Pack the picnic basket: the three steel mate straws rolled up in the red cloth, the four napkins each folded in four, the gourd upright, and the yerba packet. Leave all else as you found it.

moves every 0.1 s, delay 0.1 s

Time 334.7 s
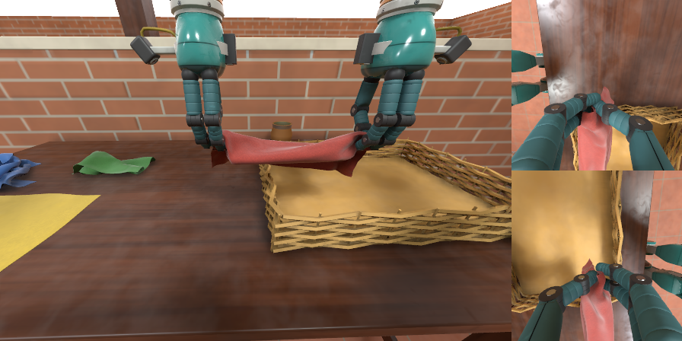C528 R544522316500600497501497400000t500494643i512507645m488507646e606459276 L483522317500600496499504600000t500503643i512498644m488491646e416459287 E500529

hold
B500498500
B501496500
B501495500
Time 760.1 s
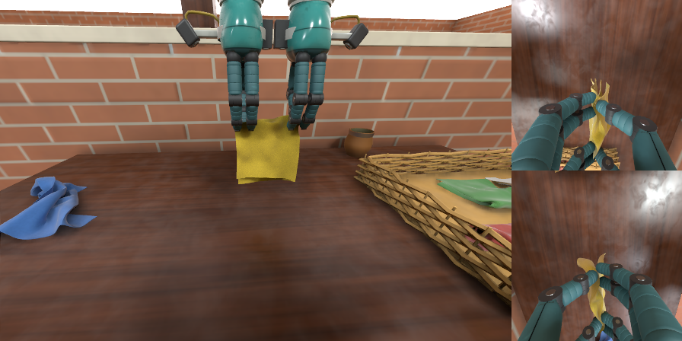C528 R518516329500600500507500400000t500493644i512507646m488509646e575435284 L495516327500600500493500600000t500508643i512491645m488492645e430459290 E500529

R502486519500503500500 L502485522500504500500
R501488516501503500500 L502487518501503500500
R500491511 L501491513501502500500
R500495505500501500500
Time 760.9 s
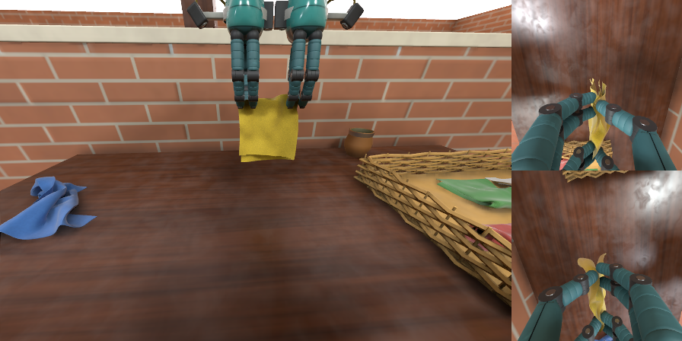C528 R519509337500600500501500400000t500493644i512507646m488509646e571436285 L496509337500600500498500600000t500508643i512491645m488492645e438456291 E500529

hold
B500497500
B500493500
B500490501
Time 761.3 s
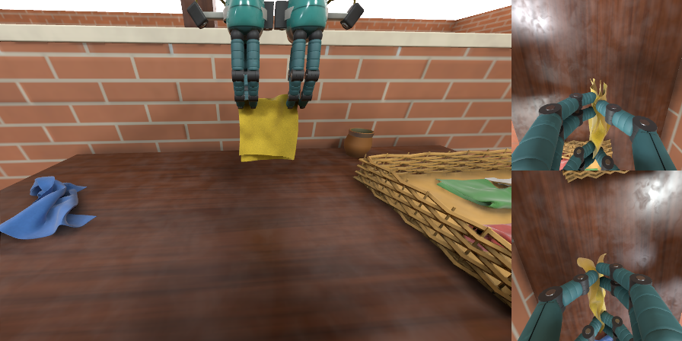C528 R519509337500600500501500400000t500493644i512507646m488509646e571436285 L496509337500600500498500600000t500508643i512491645m488492645e438456291 E500529

B499487501
B499484501
B499481501
B500479502
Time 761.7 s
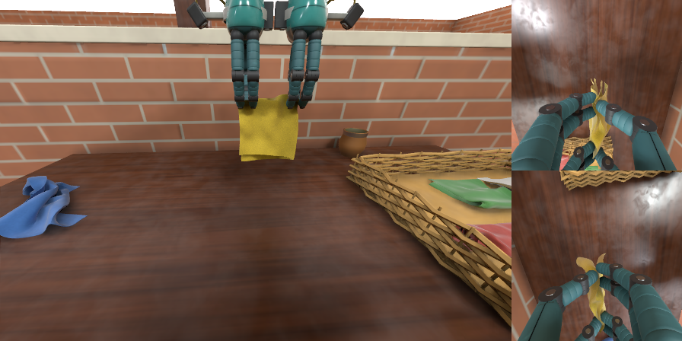C528 R519509337500600500501500400000t500493644i512507646m488509646e570436285 L496509337500600500498500600000t500508643i512491645m488492645e437456291 E500529

B500476502
B499474502
B499471502
B499469502
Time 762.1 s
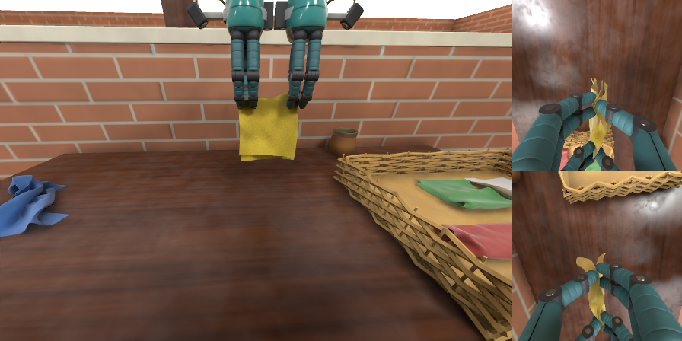C528 R519509337500600500501500400000t500493644i512507646m488509646e570436285 L496509337500600500498500600000t500508643i512491645m488492645e436456291 E500529

B499467502
B499466503
B499464503
B498463503
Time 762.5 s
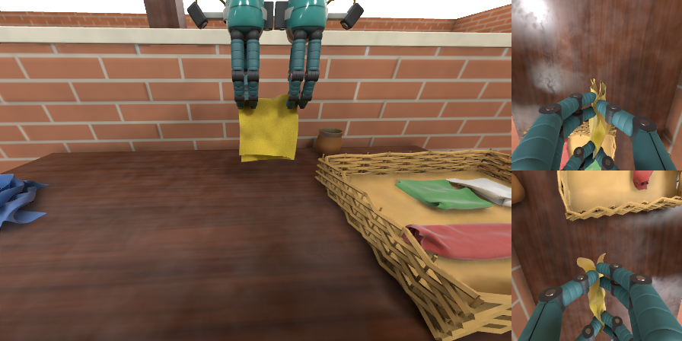C528 R519509337500600500501500400000t500493644i512507646m488509646e569436285 L496509337500600500498500600000t500508643i512491645m488492645e436456291 E500529

B498463502
B499462502
L499500500 B499461503
B499461503
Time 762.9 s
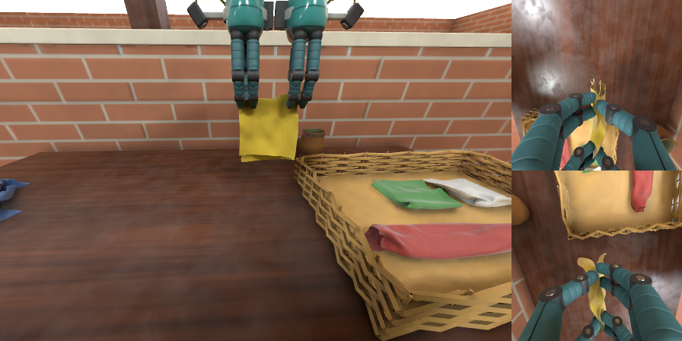C528 R519509337500600500501500400000t500493644i512507646m488509646e569436285 L496509337500600500498500600000t500508643i512491645m488492645e436456291 E500529

B499462503
B499463503
B499464503
B499464502
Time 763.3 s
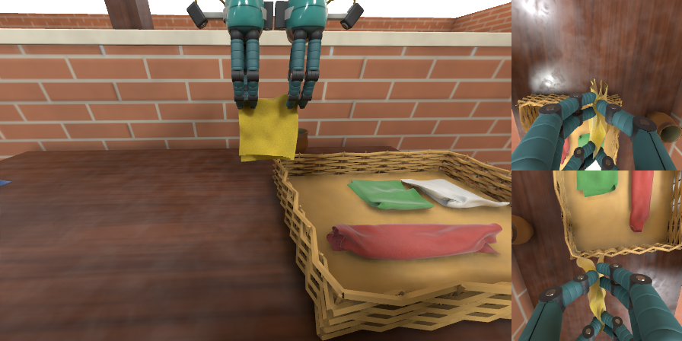C528 R519509337500600500501500400000t500493644i512507646m488509646e569436285 L496509337500600500498500600000t500508643i512491645m488492645e436456291 E500529

B498465502
B498467502
B499469502
B500471502
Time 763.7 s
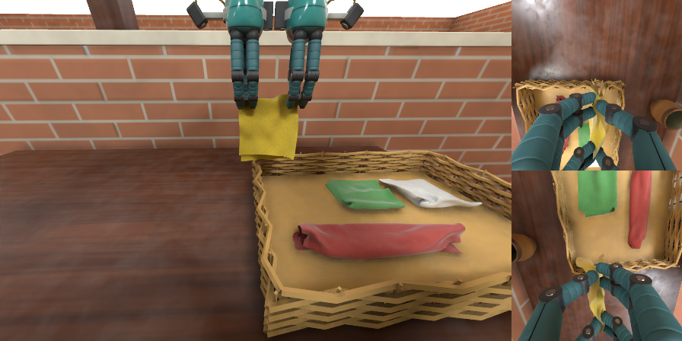C528 R519509337500600500501500400000t500493644i512507646m488509646e569436285 L496509337500600500498500600000t500508643i512491645m488492645e436456291 E500529

B499474502
B499476502
B499479502
B500482502
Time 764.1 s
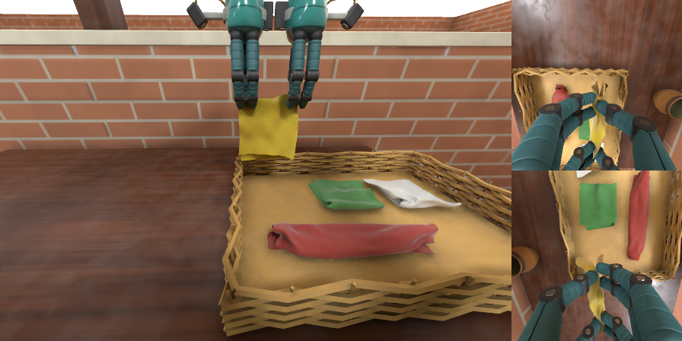C528 R519509337500600500501500400000t500493644i512507646m488509646e570436285 L496509337500600500498500600000t500508643i512491645m488492645e436456291 E500529

B500484501
B499487501
B499490501
B500494500
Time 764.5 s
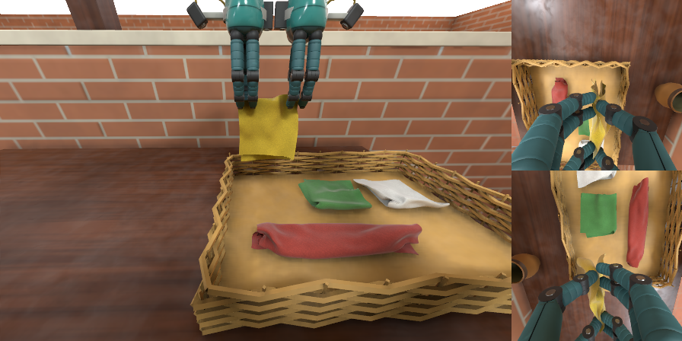C528 R519509337500600500501500400000t500493644i512507646m488509646e570436285 L496509337500600500498500600000t500508643i512491645m488492645e437456291 E500529

B500497500
hold
hold
hold
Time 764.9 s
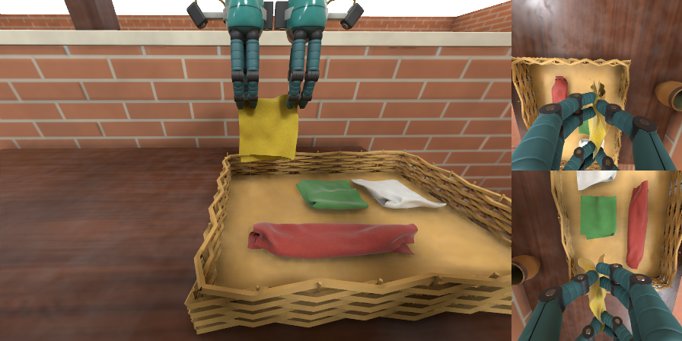C528 R519509337500600500501500400000t500493644i512507646m488509646e571436285 L496509337500600500498500600000t500508643i512491645m488492645e438456291 E500529

hold
hold
hold
hold
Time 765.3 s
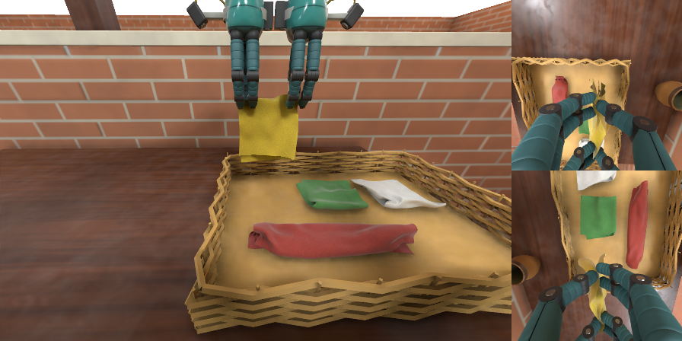C528 R519509337500600500501500400000t500493644i512507646m488509646e571436285 L496509337500600500498500600000t500508643i512491645m488492645e438456291 E500529

hold
hold
hold
hold
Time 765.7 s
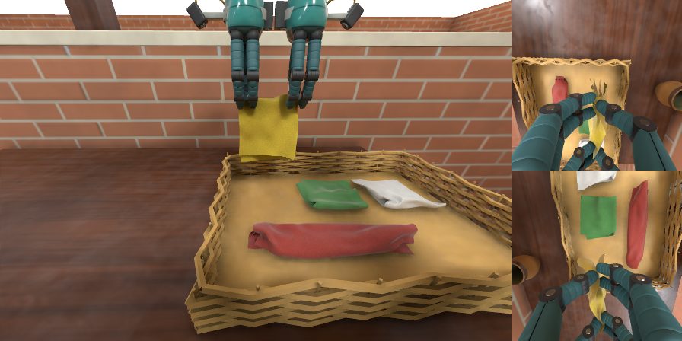C528 R519509337500600500501500400000t500493644i512507646m488509646e571436285 L496509337500600500498500600000t500508643i512491645m488492645e438456291 E500529

hold
hold
hold
hold
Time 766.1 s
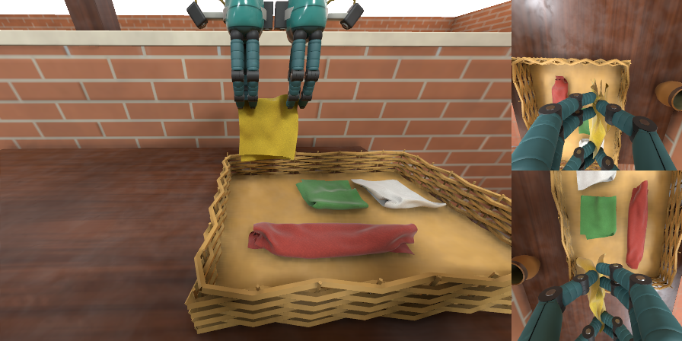C528 R519509337500600500501500400000t500493644i512507646m488509646e571436285 L496509337500600500498500600000t500508643i512491645m488492645e438456291 E500529

hold
hold
hold
hold
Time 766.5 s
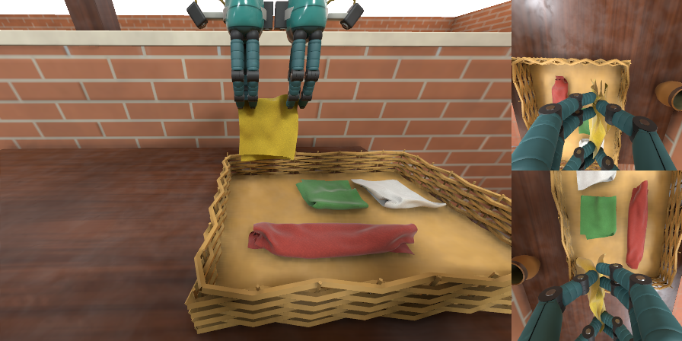C528 R519509337500600500501500400000t500493644i512507646m488509646e571436285 L496509337500600500498500600000t500508643i512491645m488492645e438456291 E500529

hold
hold
hold
hold
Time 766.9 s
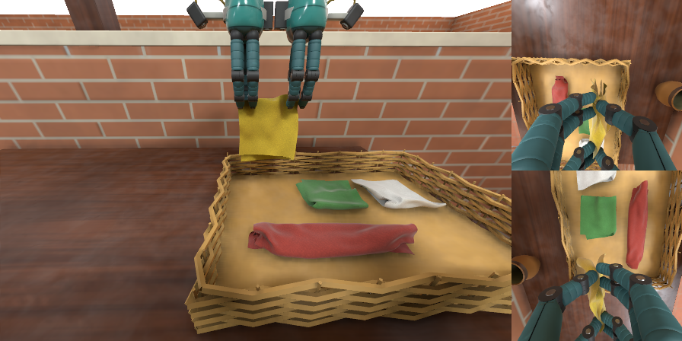C528 R519509337500600500501500400000t500493644i512507646m488509646e571436285 L496509337500600500498500600000t500508643i512491645m488492645e438456291 E500529

hold
hold
hold
hold
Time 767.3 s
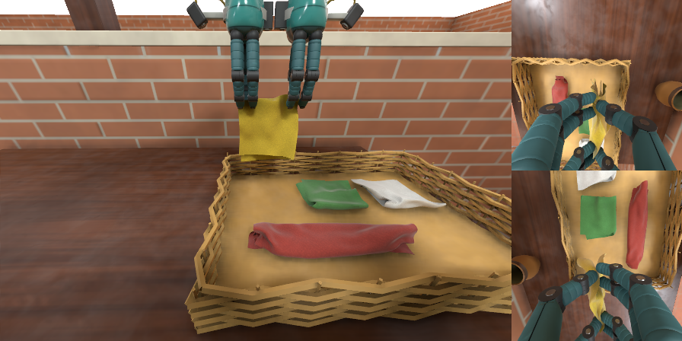C528 R519509337500600500501500400000t500493644i512507646m488509646e571436285 L496509337500600500498500600000t500508643i512491645m488492645e438456291 E500529

hold
hold
R500504501 L500504501
R500508503 L500508503501500500500
R500514505501500500500 L500513505
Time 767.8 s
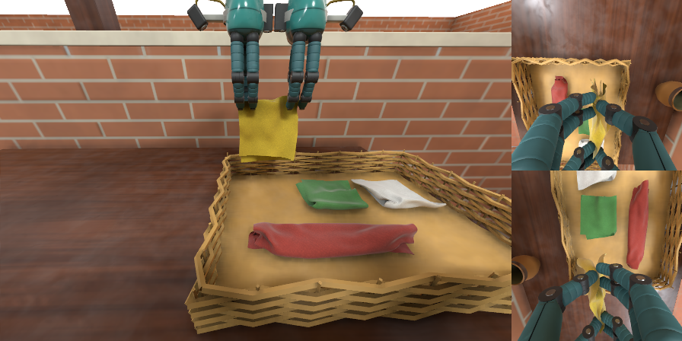C528 R519510338500600500501500400000t500493644i512507646m488509646e571436285 L496510337500600500498500600000t500508643i512491645m488492645e438456291 E500529

R500517506 L501516506501500500500
R500518507502500500500 L501518507501500500500
R500517508 L500518507502500500500
R500517508502500500500 L499517508503500500500
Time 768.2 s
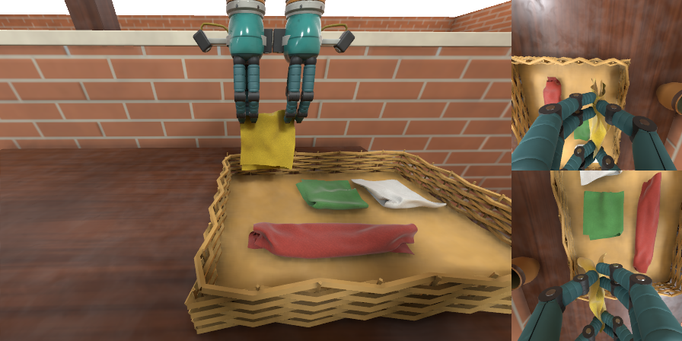C528 R519517340500600502501502400000t500493644i512507646m488509646e570440287 L496518340500600502498498600000t500508643i512491645m488492645e439460291 E500529

R500517509503500500500 L500517509503500500500
R501516510505500500500 L500516510505500500500
R500516511507500500500 L500515511507500500500
R499515511509500500500 L500514511509500500500i500507498
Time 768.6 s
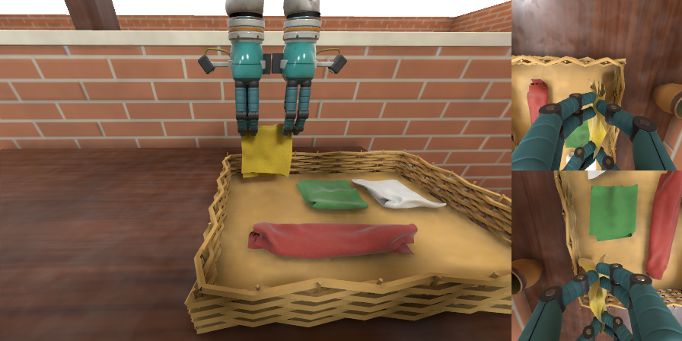C528 R519525345500600508501508400000t500493644i512507646m488509646e569444288 L496525344500600508498492600000t500508643i512491645m488492645e439464291 E500529

R500515510509500500500 L500516509509500500500
R501516505510500500500 L499517504510500500500
R500517498511500500500 L500517498511500500500i500507497m500506498e486503499
R500515491511500500500 L500515491511500500500
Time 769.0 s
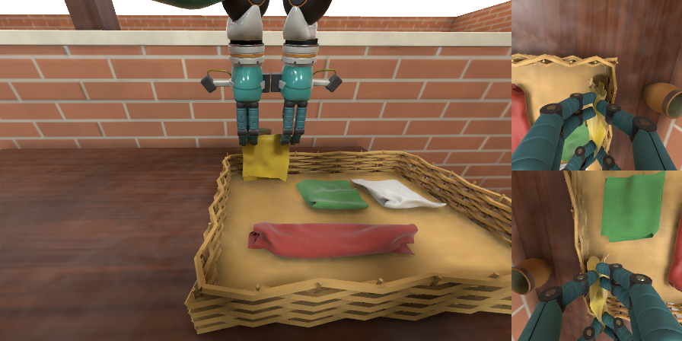C528 R519532348500597522501522403000t500493644i512507646m488508646e570446288 L496532347499597523498477597000t500508643i512492645m488493645e436467291 E500529

R500514486509500501500 L500514487509500500500
R500513485506500501500 L500513485506500500500t500492497
R501513485503500500500 L500513485503500500500
R500513486502500500500e498496499 L500513486502500500500
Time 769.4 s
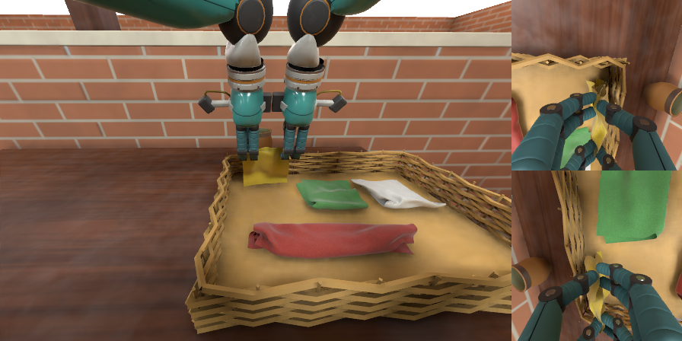C528 R519538343499594534501534406000t500493644i512507646m488508646e572443287 L496538342499594534499466594000t500508643i512492645m488493645e431469291 E500529

R500513486 L500514486i500508497
R500513486 L500513486
R501513486499500500500 L500513486498500500500m500507497
R501514486498500500500 L500513486
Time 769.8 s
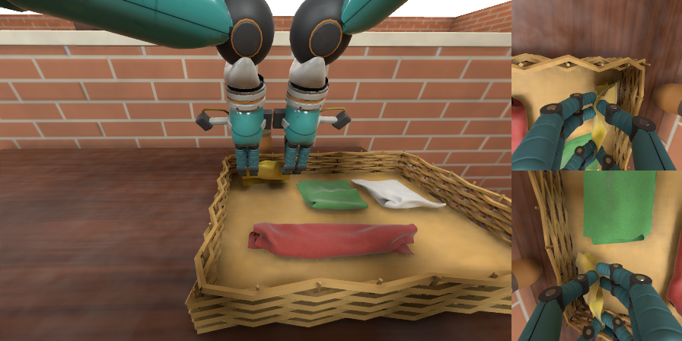C528 R519544336499594535501535406000t500493644i512507646m488508646e571442287 L496544336499594535499465594000t500508644i512492646m488493645e428471290 E500529

R500514487498500500500 L501514487498500500500
R500514487498500500500 L500514487498500500500t500491496
R500514487497500500500 L500514487497500500500
R500514488497500500500 L500514488497500500500
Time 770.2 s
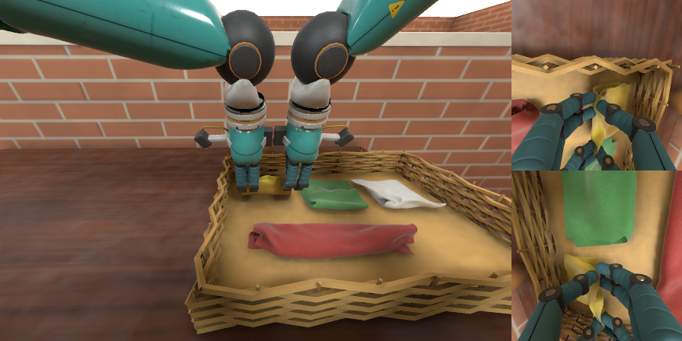C528 R519550330499595532501532405000t500493644i512507646m488508646e571445288 L496550330499595532499468595000t500508644i512492646m488493645e428475290 E500529

R500514489497500500500 L501514489497500500500
R500512491497500500500 L500512491497500500500
R500509494 L500509493
R500504497499500500500 L500504496499500500500
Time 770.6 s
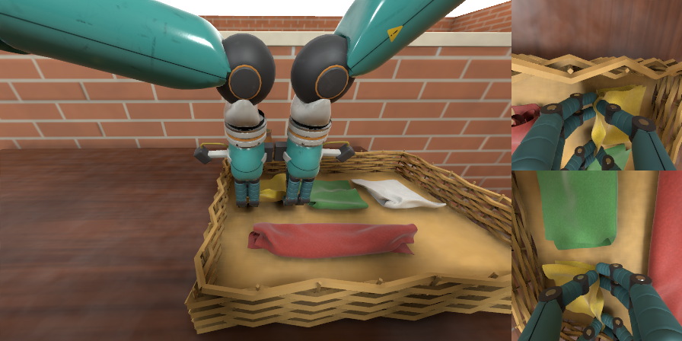C528 R519556326499596528501528404000t500493644i512507646m488508646e571448289 L496556325499596528499472596000t500508644i512492646m488493645e428478289 E500529

L500501499
hold
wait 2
R500502498499500500500 L499502499499500500500
R500504497498500499500 L499504498498500500500t500493497i500507497m500506498
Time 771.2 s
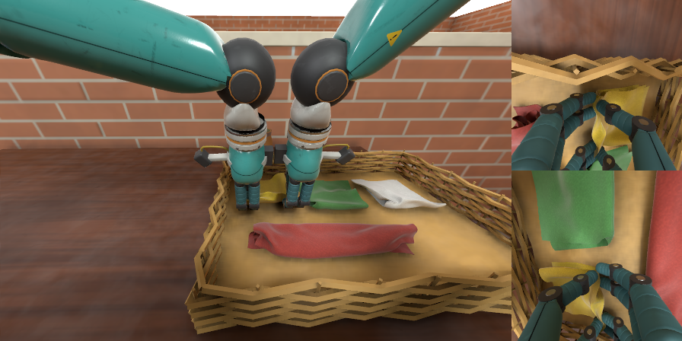C528 R519556325499596527501527404000t500493644i512507646m488508646e571449289 L496556325499596527499473596000t500508644i512492646m488493645e428479289 E500529

R500504497497500499500t500506498i500495498m500494498 L500504497497500500500t500495498i500506498m500504499
R500503498496500500500t500498500i500502500m500500499 L500502498496500500500i500505498
R500502499496500500500t500492502i500508501m500505500 L500500499496500500500t500498499i500502499m500501499
R500500499496500500500i500507501m500504500 L500499499496500499500t500503501i500498500m500497500
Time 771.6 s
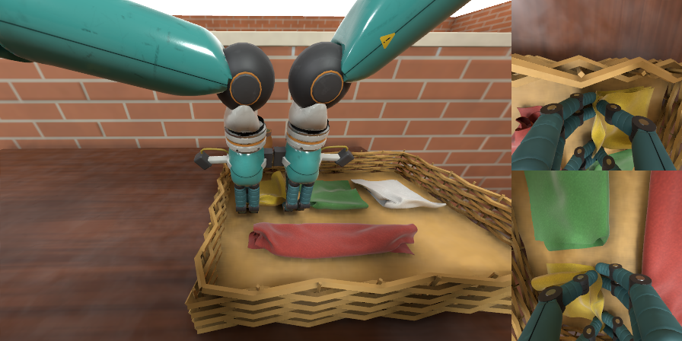C528 R519558324500597523502523403000t500493644i512507646m488510647e571450289 L496558324499597523499477597000t500508644i512492646m488493646e428480289 E500529

R500498500496500500500t500488502i500511501m500509501 L500499499496500499500t500511502i500490501m500489501
R500498500496501500500t500495500i500505500m500504500 L500498500496500500500t500508502i500494501m500493501
R500497499496500500500t500493500i500508500m500508500 L500497499496501500500t500512501i500489501m500489501
R500495498495500500500t500498500i500503500m500503500e500498500 L500495499496500500500t500504500i500496500m500496500
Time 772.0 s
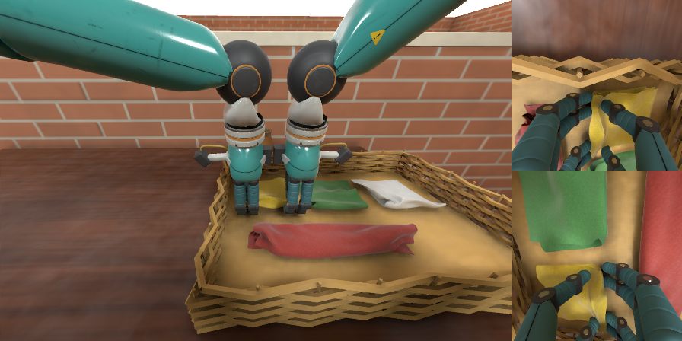C528 R519557323500599517501517401018t500482646i512517647m488516647e571451289 L496557323500599517498483599013t500516645i512485647m488485646e428480289 E500529

R500493497495500500500t500494500i500506500m500506500 L500493497496500500500t500507500i500492500m500492500
R499492496496500500500t500496500i500503500 L500491496496500500500t500503500i500497500m500497500
R500492497498500500500t500496500i500504500m500505500 L500492497497500500500t500505500i500495500m500495500
R500494498498500500500m500503500 L500495498498500500500
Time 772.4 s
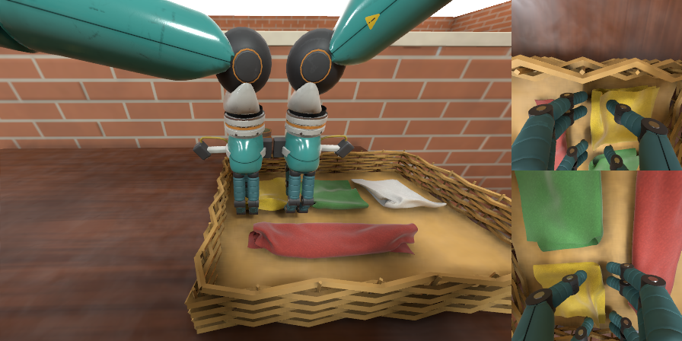C528 R519554322500599510501510401029t500476646i512522647m488522647e572450289 L496554322500599511499489599028t500523646i512478647m488478647e428478290 E500529

R500497499i500502500 L500497499
Rt500499500 L500499500499500500500
L500500500
hold
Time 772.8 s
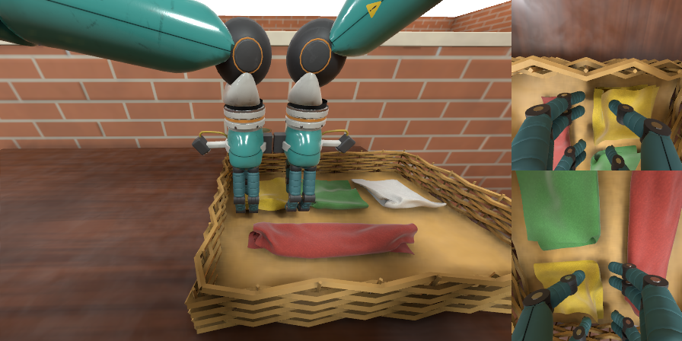C528 R519553321500600509501509400034t500474646i512525647m488525647e572449289 L496553321500600509499491600034t500526646i512475647m488475647e428478290 E500529

R500499500i500501500 L500499500i500499500m500499500
R500494500499500500500 L500494499499500501500
R500488499498500500500t500498500i500501500m500501500 L500487499498500501500t500502500i500498500m500498500
R500480499497500500500i500501500 L500480499497500500500i500499500m500499500e500486501
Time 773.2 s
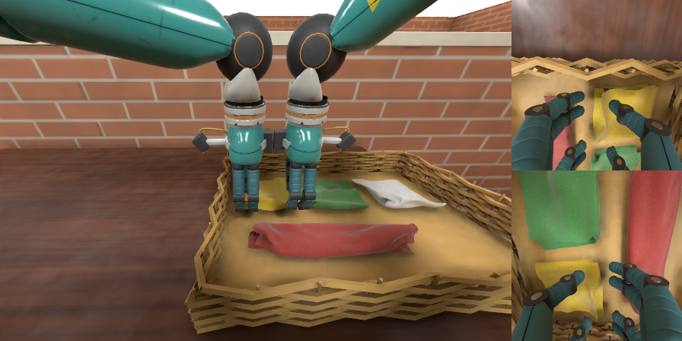C528 R519551321500600508501508400035t500474646i512526647m488525647e573449289 L496551321500600508499492600035t500526646i512475647m488475647e428477290 E500529

R499475499496500500500m500501500 L499476499496500500500t500501500
R500473501496500500500 L500473500497500500500
R500473503 L500473502498500500500
R500473505498500500500 L501472505498500500500
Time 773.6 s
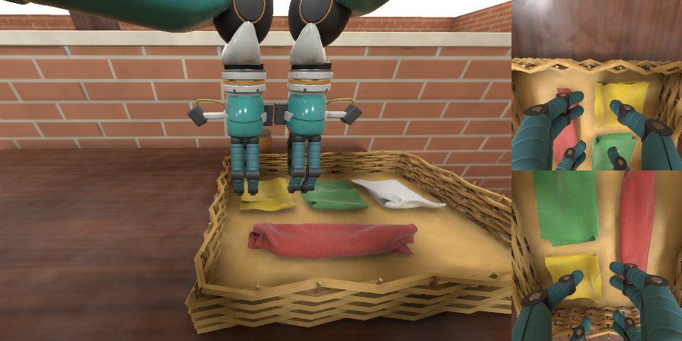C528 R519540321500600502501502400037t500472646i512526647m488526647e575444287 L496540321500600503499497600037t500528646i512474647m488474647e428471290 E500529

R500474506498500500500 L500474505
R501479505 L500479505498500500500
R500485505499500500500 L500486505
R500493503 L501493503
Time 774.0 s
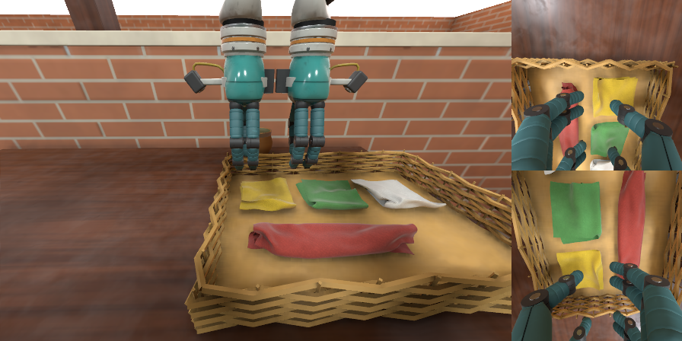C528 R519530324500600501501501400037t500472646i512526647m488526647e576440285 L496530323500600500499500600037t500528646i512474647m488474647e429466291 E500529

R500498501
L500500500
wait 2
B500501500
B500503500
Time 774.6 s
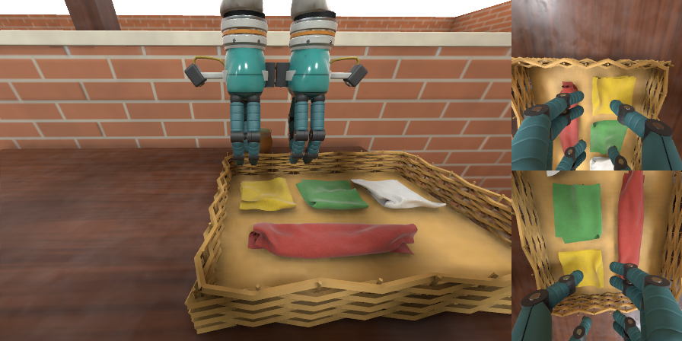C528 R519529324500600500501500400037t500472646i512526647m488526647e576440285 L496529323500600500499500600037t500528646i512474647m488474647e429465291 E500529

B500505500
B501507501
B501510501
B501512501
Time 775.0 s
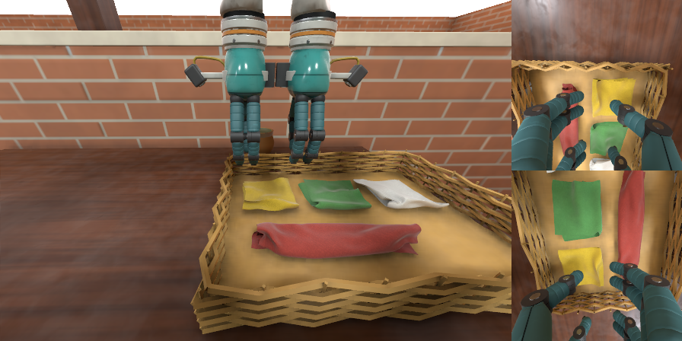C528 R519529324500600500501500400037t500472646i512526647m488526647e576440285 L496529323500600500499500600037t500528646i512474647m488474647e429465291 E500529

B501513501
B501515501
B501517502
B502519502
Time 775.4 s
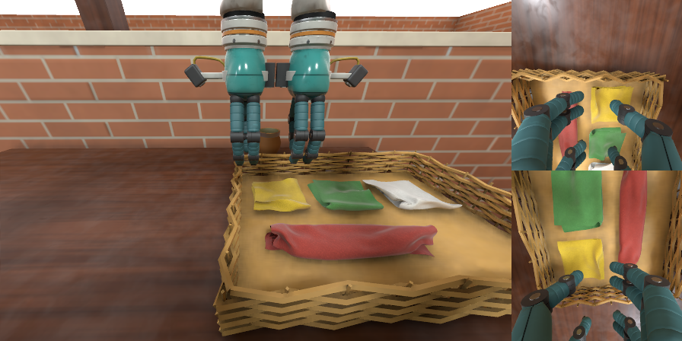C528 R519529324500600500501500400037t500472646i512526647m488526647e576440285 L496529323500600500499500600037t500528646i512474647m488474647e429465291 E500529

B502521502
B502523502
B502525502
B502526502
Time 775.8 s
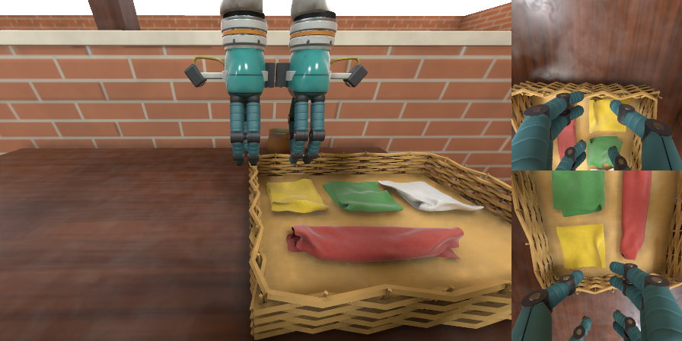C528 R519529324500600500501500400037t500472646i512526647m488526647e576440285 L496529323500600500499500600037t500528646i512474647m488474647e429465291 E500529

B502527502
B502529502
B502531502
B503532503
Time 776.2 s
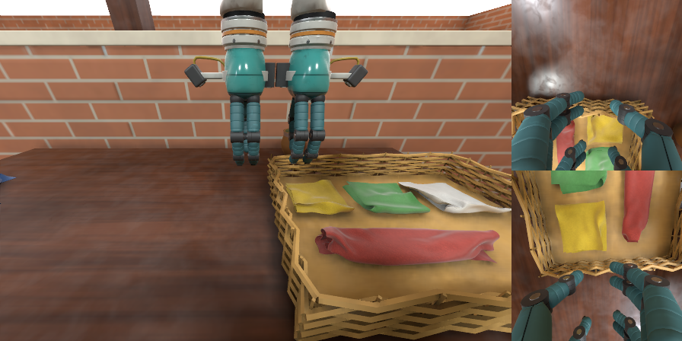C528 R519529324500600500501500400037t500472646i512526647m488526647e576440285 L496529323500600500499500600037t500528646i512474647m488474647e429465291 E500529

B503533503
B503534503
B503535503
B503536503
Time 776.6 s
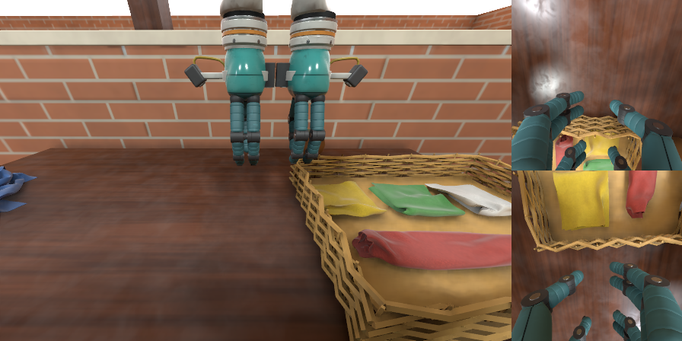C528 R519529324500600500501500400037t500472646i512526647m488526647e576440285 L496529323500600500499500600037t500528646i512474647m488474647e429465291 E500529

B503537503
B503538503
B503538503
B503539503
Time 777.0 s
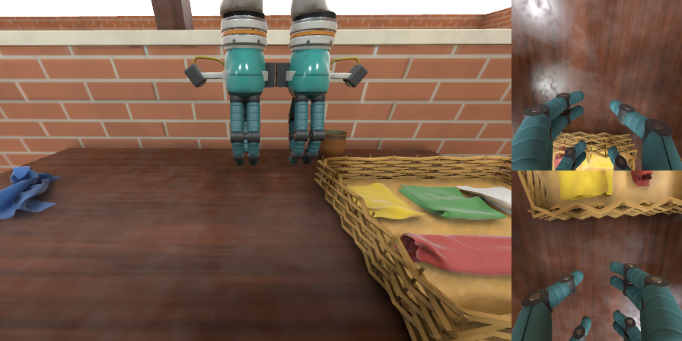C528 R519529324500600500501500400037t500472646i512526647m488526647e576440285 L496529323500600500499500600037t500528646i512474647m488474647e429465291 E500529

B503539503
B503539504
B503540504
B503540503
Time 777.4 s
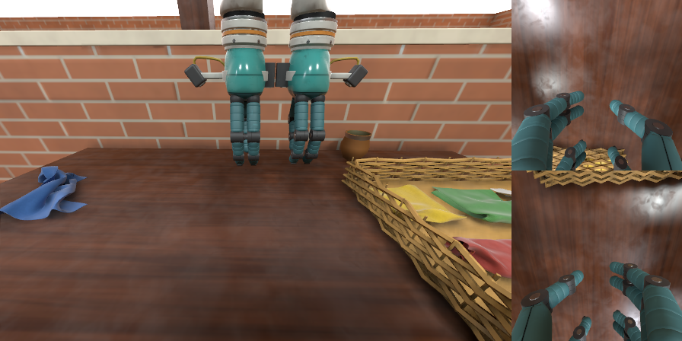C528 R519529324500600500501500400037t500472646i512526647m488526647e576440285 L496529323500600500499500600037t500528646i512474647m488474647e429465291 E500529

B503540503
B503540503
B503539503
B503539503
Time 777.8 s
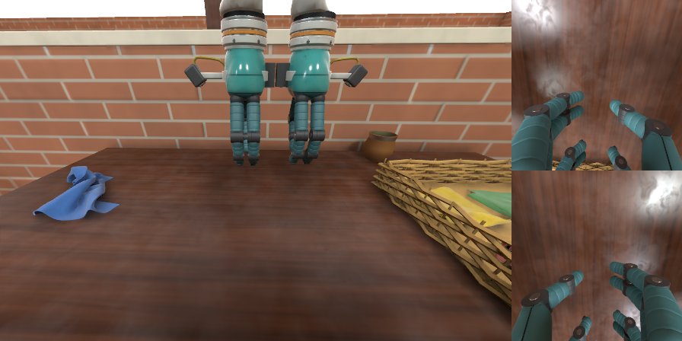C528 R519529324500600500501500400037t500472646i512526647m488526647e576440285 L496529323500600500499500600037t500528646i512474647m488474647e429465291 E500529

B503539504
B503538504
B503537503
B503537503
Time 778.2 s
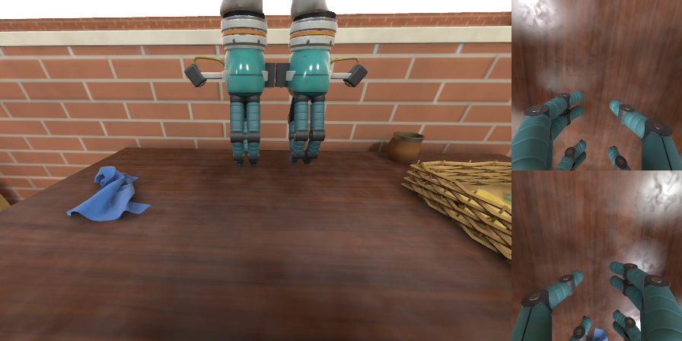C528 R519529324500600500501500400037t500472646i512526647m488526647e576440285 L496529323500600500499500600037t500528646i512474647m488474647e430465291 E500529

B503536503
B503535503
B503534503
B502532503
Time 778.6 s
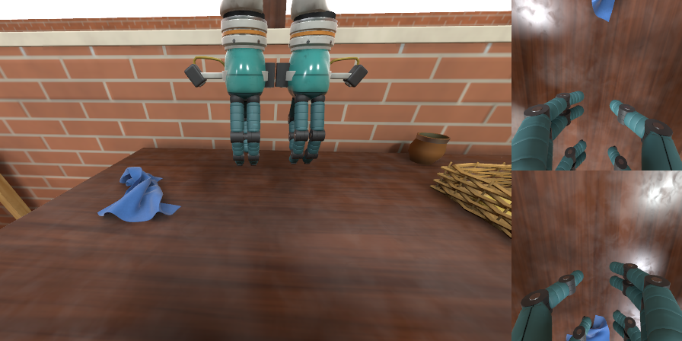C528 R519529324500600500501500400037t500472646i512526647m488526647e576440285 L496529323500600500499500600037t500528646i512474647m488474647e429465291 E500529

B502531502
B502530502
B503529502
B503527503
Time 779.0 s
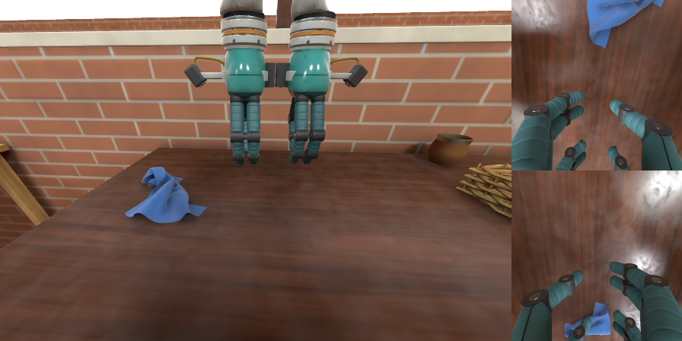C528 R519529324500600500501500400037t500472646i512526647m488526647e576440285 L496529323500600500499500600037t500528646i512474647m488474647e429465291 E500529

B502525502
B501524502
B502522502
B502520502
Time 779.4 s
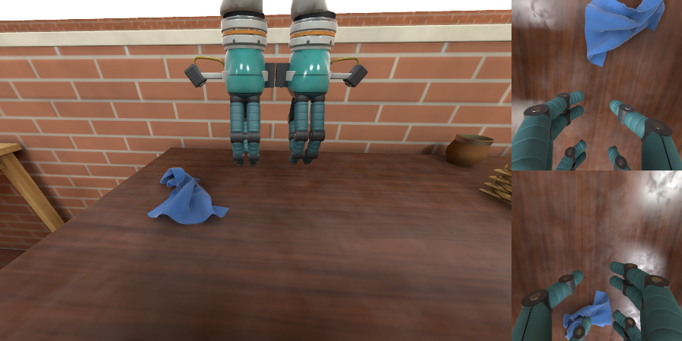C528 R519529324500600500501500400037t500472646i512526647m488526647e576440285 L496529323500600500499500600037t500528646i512474647m488474647e429465290 E500529

B501519501
B501517501
B501515501
B501512501
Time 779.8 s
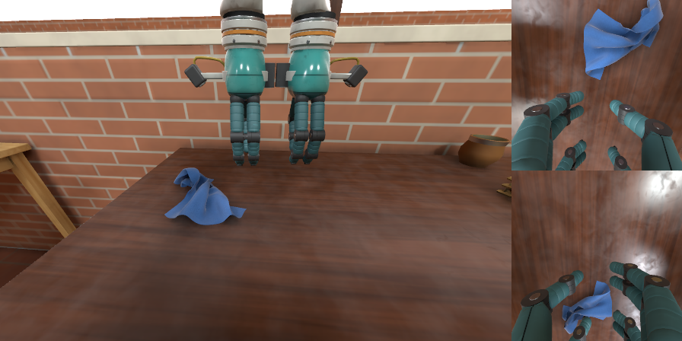C528 R519529324500600500501500400037t500472646i512526647m488526647e576440285 L496529323500600500499500600037t500528646i512474647m488474647e429465291 E500529

B501511501
B501509501
B501507501
B500504501
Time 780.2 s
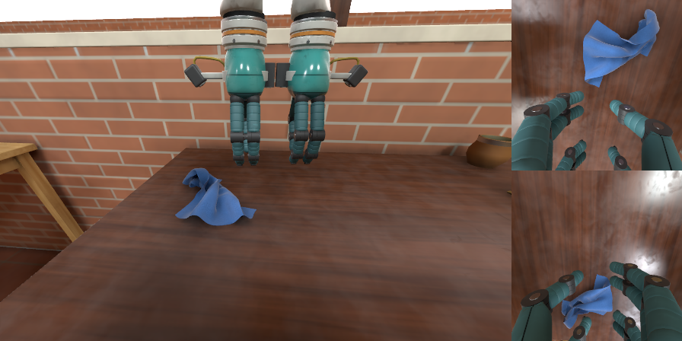C528 R519529324500600500501500400037t500472646i512526647m488526647e576440285 L496529323500600500499500600037t500528646i512474647m488474647e429465291 E500529

B500502500
hold
hold
hold
